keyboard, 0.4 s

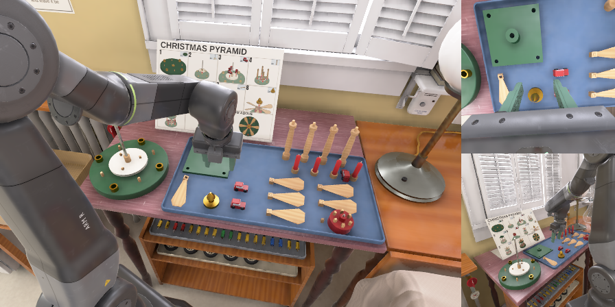R -21 530 495, 2 98 21, 99 2 -17, 54. Base. Camera 643, 1 70 71, 100 -1 0

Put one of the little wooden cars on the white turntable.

> d50 f52 s9 i2 l1
